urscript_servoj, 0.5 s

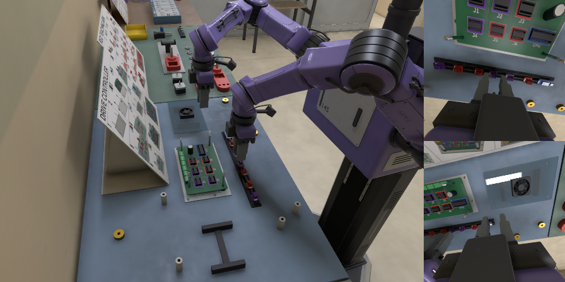R joints 130 66 58 117 -42 -106 85, 440 -280 132, 1 0 -100, -10 -99 0, 25. L joints 136 -9 51 99 -22 -60 82, 386 -78 63, 0 0 -100, -10 -99 0, 26. Torso joints 656. Base. Camera 707 562 696, -26 -72 -64, -95 32 3
servoj([2.2613, 1.1597, 1.0062, 2.0473, -0.7250, -1.8420, 1.4884]) # right
rq_move(187) # right
servoj([2.3730, -0.1570, 0.8975, 1.7275, -0.3755, -1.0416, 1.4227]) # left
rq_move(186) # left
set_torso([0.656])
set_base([0.000, 0.000, 0.0000])

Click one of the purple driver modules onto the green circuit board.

servoj([2.2614, 1.1598, 1.0061, 2.0477, -0.7258, -1.8418, 1.4886]) # right
servoj([2.3711, -0.1661, 0.8919, 1.7489, -0.3841, -1.0130, 1.4263]) # left
